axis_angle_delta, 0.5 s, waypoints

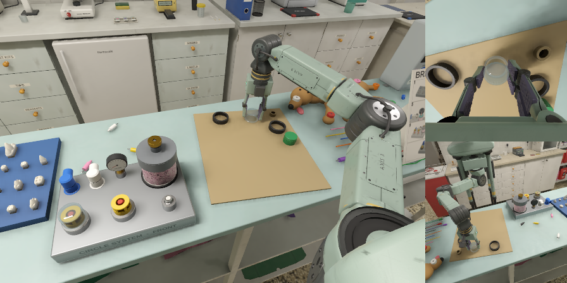R 821 -117 36, 0 0 -100, -33 -94 0, 46. Base. Camera 192 255 558, 68 -24 -69, -28 -96 5

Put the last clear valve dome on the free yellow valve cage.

position: -4.4 1.9 4.1; rotation: -0.36 0.47 -0.81 0.7; gripper: 4.4
base: 0.0 0.0 0.0
